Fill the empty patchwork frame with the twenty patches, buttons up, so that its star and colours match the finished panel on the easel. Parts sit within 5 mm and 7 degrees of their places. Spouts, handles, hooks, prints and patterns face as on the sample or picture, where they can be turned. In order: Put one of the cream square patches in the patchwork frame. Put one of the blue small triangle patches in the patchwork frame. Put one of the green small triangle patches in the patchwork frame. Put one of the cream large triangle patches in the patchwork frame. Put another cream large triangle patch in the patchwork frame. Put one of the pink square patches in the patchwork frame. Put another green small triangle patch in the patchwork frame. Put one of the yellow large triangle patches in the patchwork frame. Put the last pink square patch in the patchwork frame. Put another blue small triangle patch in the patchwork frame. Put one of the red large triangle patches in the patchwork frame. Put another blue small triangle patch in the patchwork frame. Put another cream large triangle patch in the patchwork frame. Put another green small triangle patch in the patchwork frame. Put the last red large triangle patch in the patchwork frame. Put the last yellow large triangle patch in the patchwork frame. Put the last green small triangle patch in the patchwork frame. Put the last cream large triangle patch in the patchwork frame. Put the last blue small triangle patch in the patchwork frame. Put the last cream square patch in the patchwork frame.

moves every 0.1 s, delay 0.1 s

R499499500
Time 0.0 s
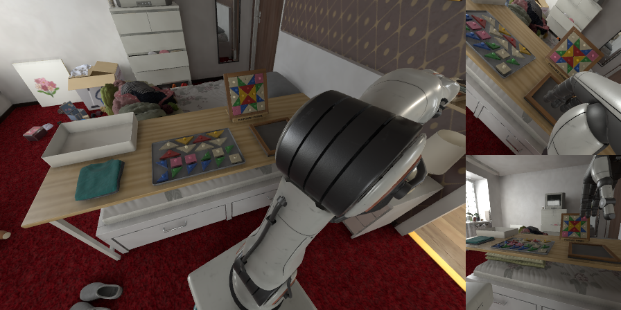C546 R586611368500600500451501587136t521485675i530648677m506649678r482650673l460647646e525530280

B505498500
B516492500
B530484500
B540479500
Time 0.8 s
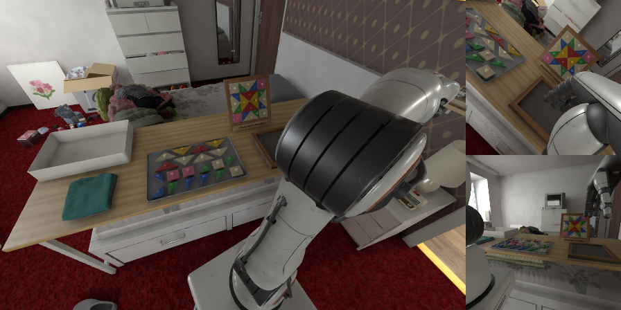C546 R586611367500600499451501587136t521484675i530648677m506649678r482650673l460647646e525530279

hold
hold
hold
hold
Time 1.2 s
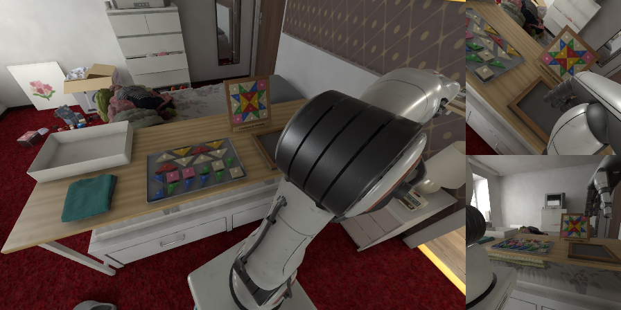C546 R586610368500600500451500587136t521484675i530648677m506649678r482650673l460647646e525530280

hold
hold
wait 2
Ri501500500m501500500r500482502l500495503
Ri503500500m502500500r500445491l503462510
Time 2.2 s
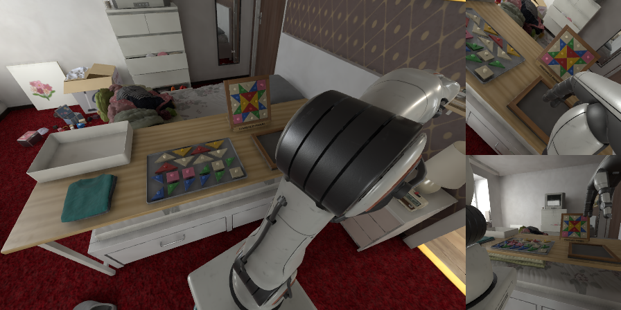C546 R586610368500600500451501587136t521484675i534649677m509649678r485557616l469556620e525530280

Rr501499493l500501483
Rt500501500i500499500m500499500r501500494l501502493
R498500500t500506502i500493501m500493500l501501497
R495500501500499500500t500512501i500489500m500488500
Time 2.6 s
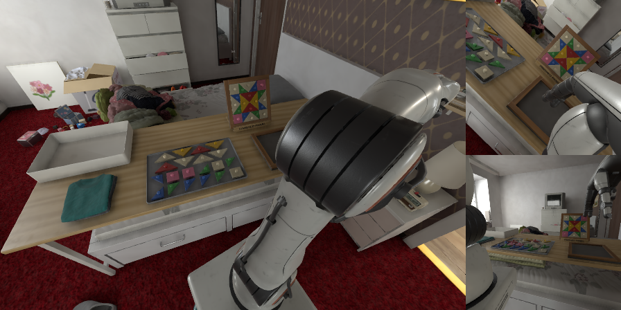C546 R586611368500600500451500587136t521485675i534645678m509649678r486557597l470555586e525530280

R490501503500497500500t500515501i500493499m500488500
R485502504500496500500t500512500m500488500
R479504506500495500500t500510500i500494499m500488500
R475504507500494501500t500512500i500489500m500488500
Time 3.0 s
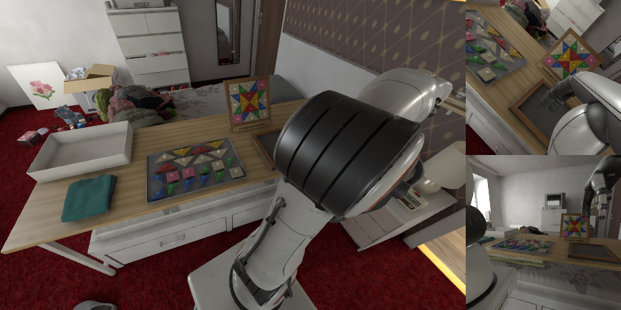C546 R581611369500600499447501585111t521501677i534635678m509633678r486557594l470556585e524530280

R473505508500493501500t500512500i500488500m500488500
R472507508501493501500t500510500i500488500m500488500
R471508508501493501500t500510500i500489500m500488500
R472508508500493501500t500509500i500488500m500488500
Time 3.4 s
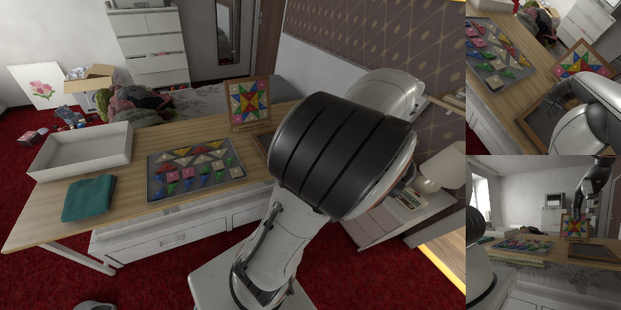C546 R570614373500600500438500579083t521515677i533620678m509617678r486557594l470556585e522530279

R472510508500493501500t500509500i500488500m500488500
R472511508501493501500t500509500i500488500m500488500
R472512508501493501500t500509500i500488500m500488500
R473513508501493501500t500510500i500488500m500488500
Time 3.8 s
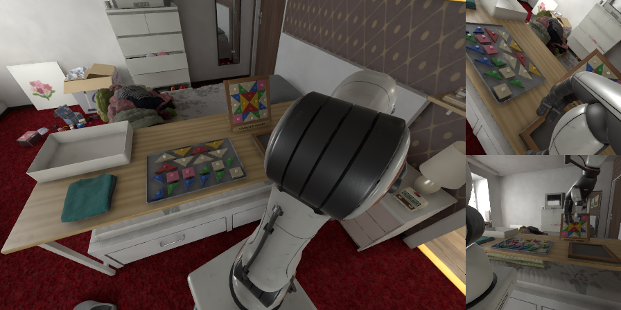C546 R557619377499600500430500571056t521526677i533604678m509602678r486557594l470556585e522530280

R472514508501492501500t500510500i500488500m500488500
R472515508501492501500t500511500i500489500m500495500
R472515508501493501500t500511500i500494500m500496500
R473516508501493501500t500502499i500498499m500498499
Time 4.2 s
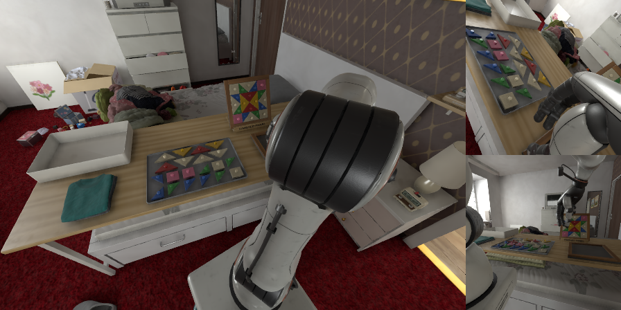C546 R545626381499600500422499563030t522538677i534590678m509590678r486557594l470556585e522530282

R472517508501493501500t500500499i500499500m500499500
R473517508501493501500t500499500
R472516508501493501500t500505500i500498500m500499500r500500498l500500498
R473516508501493501500r500500496l500500496
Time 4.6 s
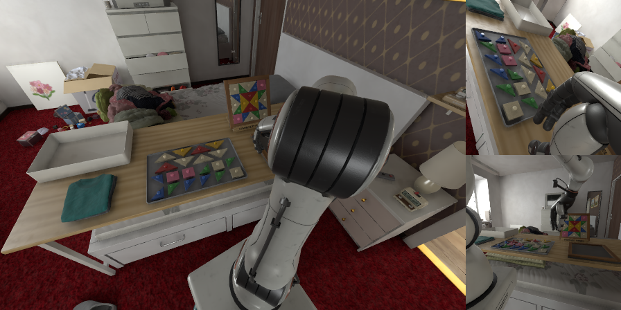C546 R533633385498600500416498554027t521541676i534588678m509589678r486557594l470556585e523530286

R472517508500493501500t500502500i501500500r499500500l500500501
R473517508501493501500t500501500i500499500r500500501l500500501
R473516508501493501500i500501500r500500502l500500502
R473515508501493501500
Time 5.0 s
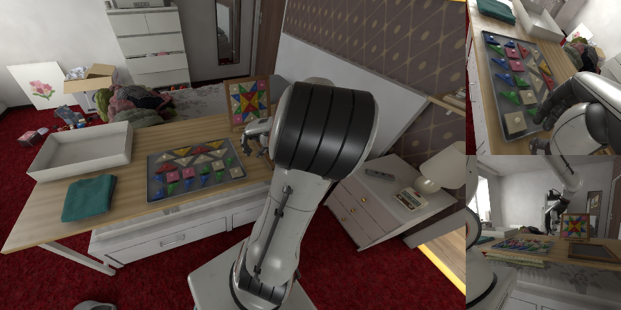C546 R521641389497600500410498544022t522544676i534587678m508588678r486557593l470556584e524532293

R472515508501493501500i500501500
R473514508501493501500
R473512508501493501500
R473511508501493501500
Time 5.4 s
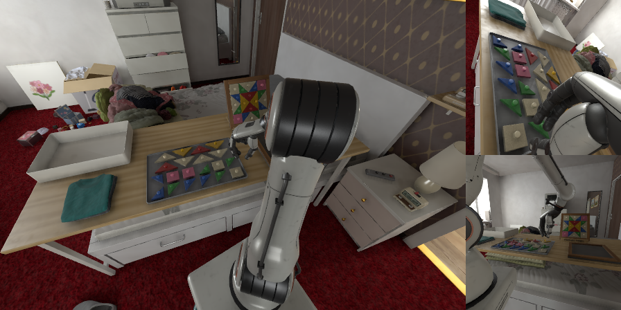C546 R509648393497600499406497534022t522545676i534588678m508588678r486557593l469556584e523534300

R473510508501493501500
R472509508501493501500
R472508508501493501500
R473507508501493501500
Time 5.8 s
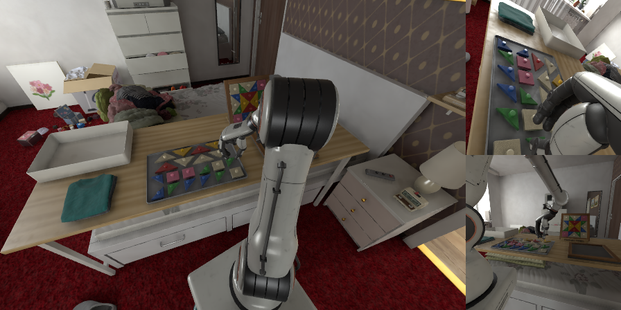C546 R497652397497600499403497523022t522545676i534588678m508588678r486557593l469556584e521536308

R474506508501494501500
R473505507501494501500
R477504506501494501500
R481502505501495501500
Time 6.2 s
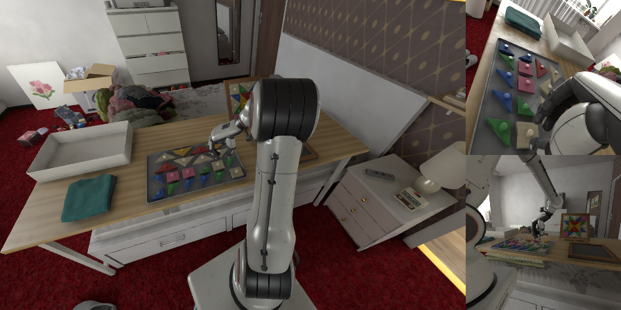C546 R485655401496600499401496513022t522545676i534588678m508588678r486557593l469556584e518539314

R486501503501496501500
R492501502
R496500501
hold
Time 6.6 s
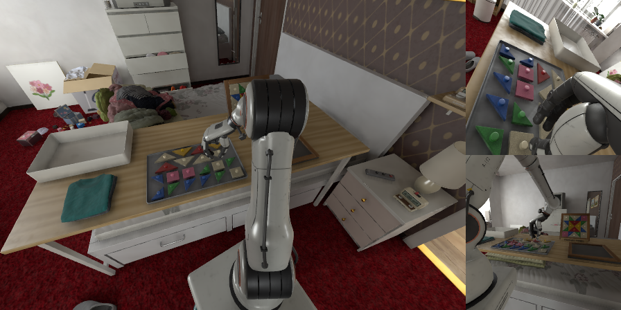C546 R480656402496600500400496508022t522545676i534588678m508588678r486557593l469556584e517540316

hold
hold
hold
R501499499500499500500
R501499498
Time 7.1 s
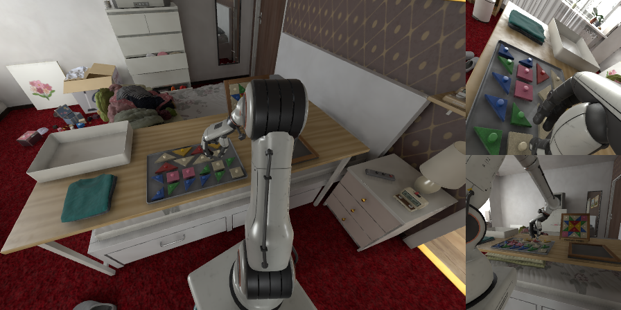C546 R479656403496600500400496508022t522545676i534588678m508588678r486557593l469556584e517540316

hold
hold
R502502499
R504507499
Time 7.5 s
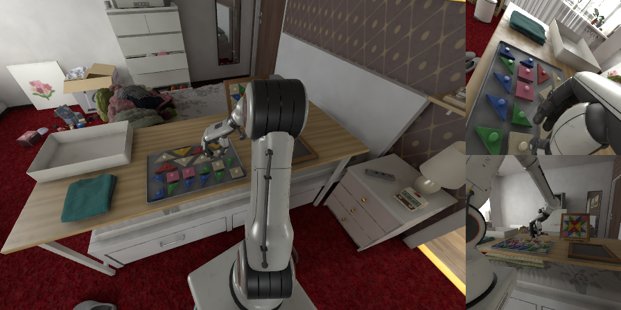C546 R480657402496600500400496507022t522545676i534588678m508588678r486557593l469556584e517540317

R506512500
R506516500
R505518500
R503519499t500502500i500498500m500498500
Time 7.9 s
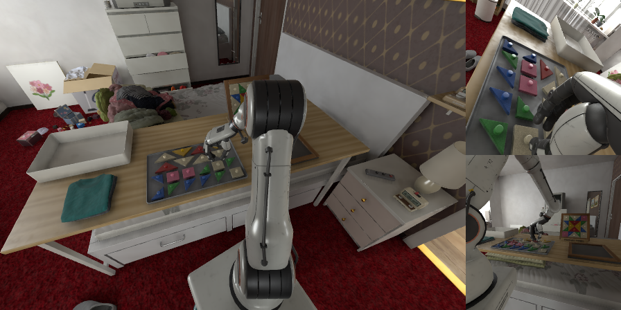C546 R482663403496600500400496507022t522545676i534588678m508588678r486557593l469556584e518542320

R502518499i500499500m500499500
R501515499t500505499i499497499m500498499r500500496l501501497
R500510499t499500500i500499500m501500500r500500501l501500500
R500505499t500503500i500498500m500498500r500500499l501500499
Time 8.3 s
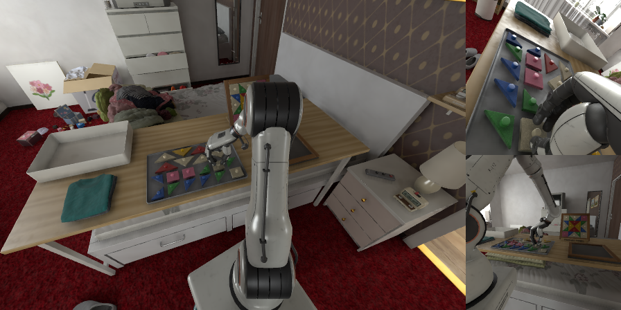C546 R482670403496600500400496507016t522548676i533586677m509586677r486557592l470556582e518545323

R500502499t500499501i500500501m500500501r500500502l500499502
Rt500502500i500499500m500499500
Rt500501500i500498500m500498500
Rt500504500i500495500m500495500
hold
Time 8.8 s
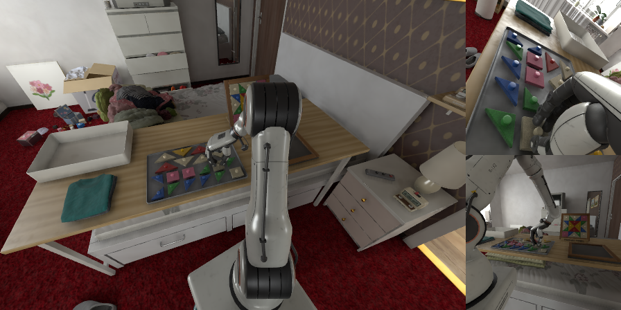C546 R482671403496600500400496507014t522549676i534584678m509584678r486557593l470555584e518545324

Rt500504500i500495500m500495500
Rt500504500i500494500m501500500
Rt500504500i500499500m500501500
Rt500503499i500498499m500498499
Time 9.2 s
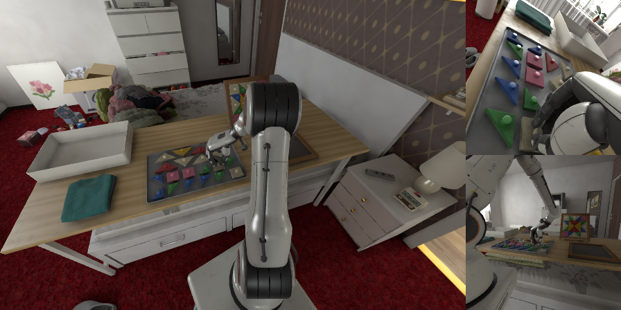C546 R482671403496600500400496507007t522552677i534579679m509581678r486557593l470555584e518545324

Rt500505498i499497498m499495498r500500496l501501497
Rl501501496
Ri499496499m500496499r500500496
Rt500506498r500500496l501501496
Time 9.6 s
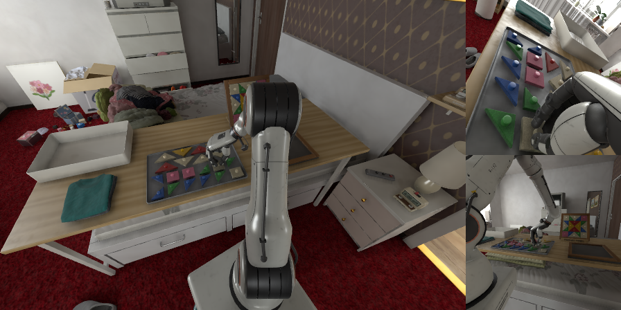C546 R482671403496600500400496507005t522553676i534579678m509580678r486557590l470556581e518545324

Rr500500496
Rr500501496l500501497
R500499499r499501497l500501497
R500495499
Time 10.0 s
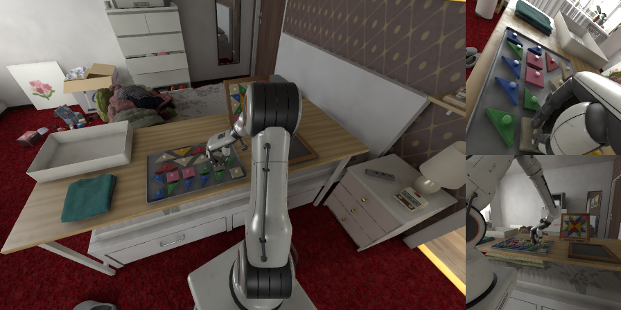C546 R482671403496600500400496507005t522553676i534579678m509580678r486557586l470557577e518545324

R501489499t500505499r499502498
R502480500500501500500t501505499
R503473502500502500500i500498499r500501500l500500501
R507472505500505500500t501505499m500498499
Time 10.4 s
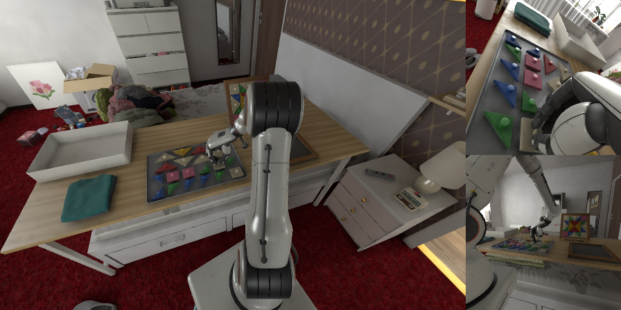C546 R483665403496600500400496508005t522552677i534579678m509579678r486559583l470558576e518542320

R512476509500508500500r500500501
R519484514500512500500r500500501l501499501
R523492517500515500500
R526497519500517500500
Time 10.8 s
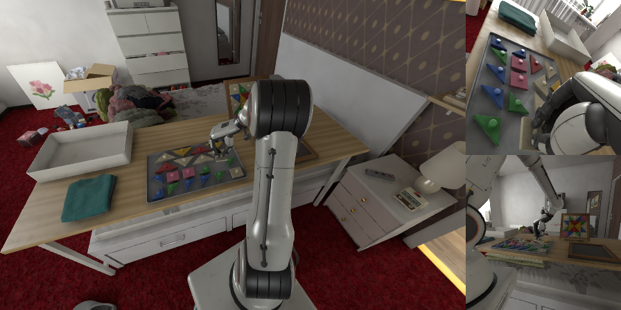C546 R489656408496600501403496523005t522552677i534579678m509580678r486559585l469557577e520540316

R527499520500518500500
R527500521501518500500
R527500521501518499500
R527499521501519499500r500500501
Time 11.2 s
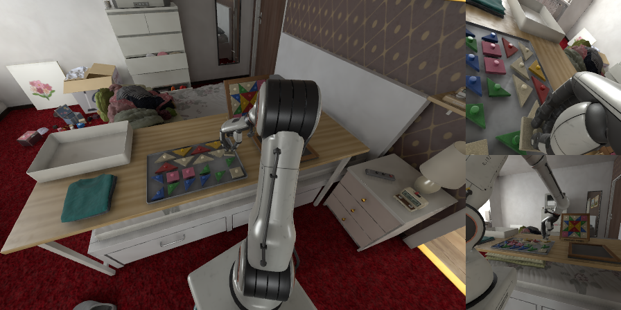C546 R501656417495600501412495548005t522553677i534579678m509580678r486559585l469557577e523541317

R527499520501518499500
R527499520501518499500
R527499521501518499500
R526499521501518500500
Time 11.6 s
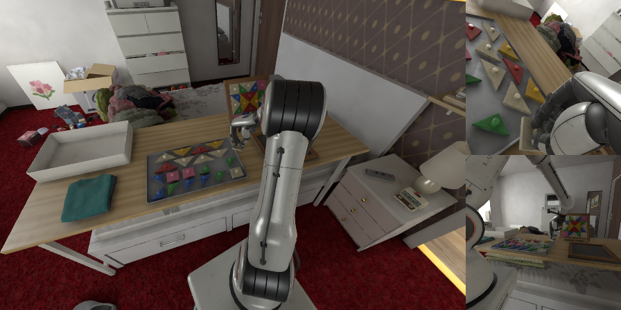C546 R513656426496600502429496570005t522552677i534579678m509580678r486559586l469557577e526541318

R527499521501519499500
R527499520501518499500
R526499521501518499500
R527499521501518499500
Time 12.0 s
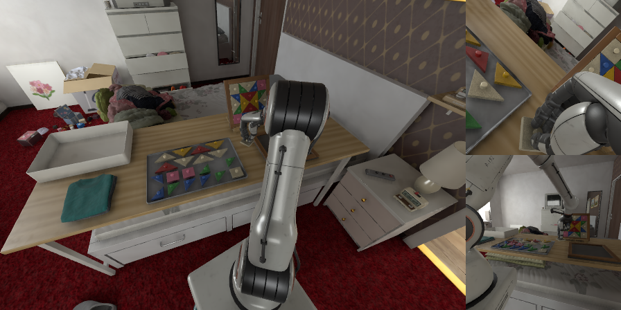C546 R525656436497600503451496587005t522552677i534579678m509580678r486559586l469557577e528543320

R527500521501518499500
R527501521501519499500
R526502521501519498500
R524503519501518498500
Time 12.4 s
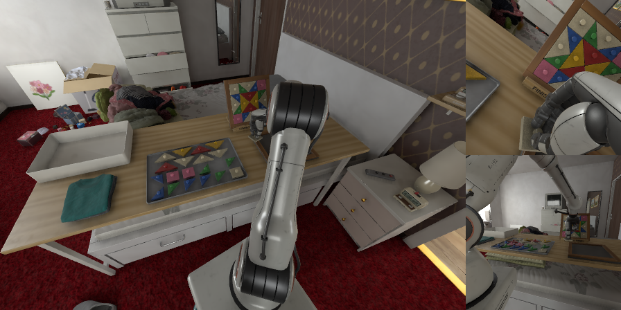C546 R537657445498600503477496597005t522552677i534579678m509580678r486559586l469557577e529546323

R522503518501517499500
R518504514501514499500
R513503511501512498500
R507502506501509498500
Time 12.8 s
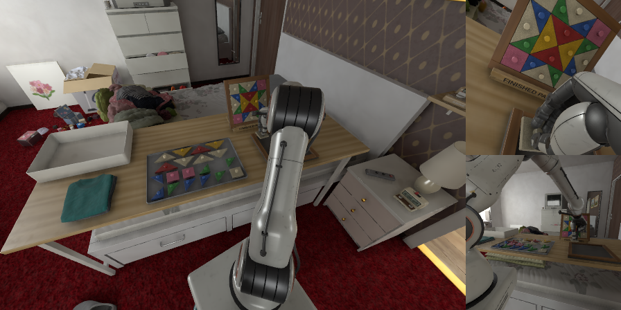C546 R547659452499600504501496600005t522553677i534579678m509580678r486559586l469557577e530549327

R502501502501505499500
hold
hold
hold
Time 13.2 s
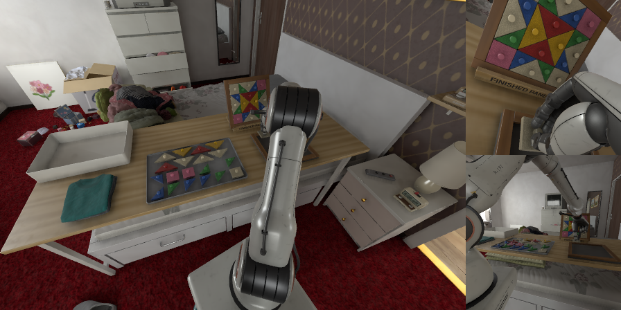C546 R548660454499600504508496600005t522553677i534579678m509580678r486559586l469557577e530549328

R500499499500500499500
hold
R499500499
R499502498500500499500
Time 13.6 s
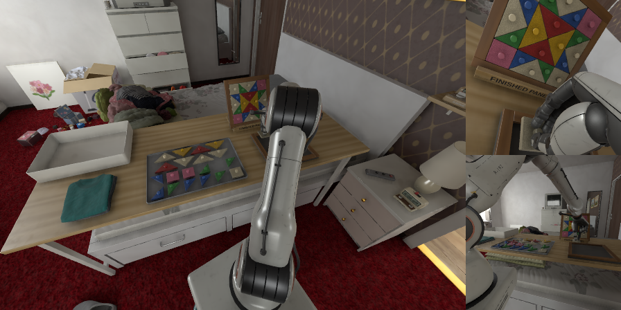C546 R548660454500600504508496600005t522553677i534579678m509580678r486559586l469557577e530549328

R498508498499500498500
R498514499
R498516499499500499500
R499512499
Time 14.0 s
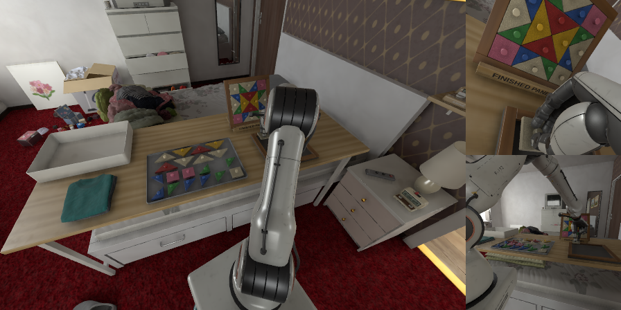C546 R548664454502600503508497600005t522553677i534579678m509580678r486559586l469557577e529551330

R499507499
R499505499
R498504499
R498502500
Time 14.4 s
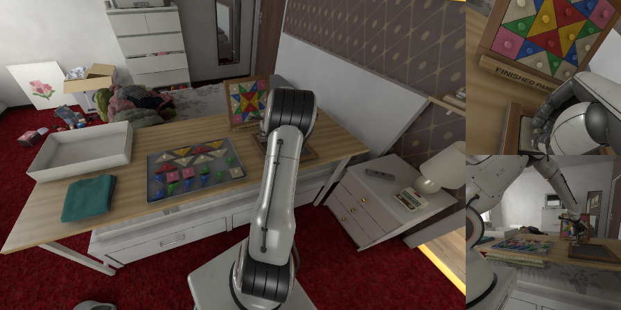C546 R547668454502600502508497600005t522553677i534579678m509580678r486559586l469557577e529552331

R498501500t501502500i500499500m500499500
R499501499t500499500i500499500m500499500
R499502499i500501500m500501500
Rt500498500i500502500m500502500
Rt500497500i500503500m500503500
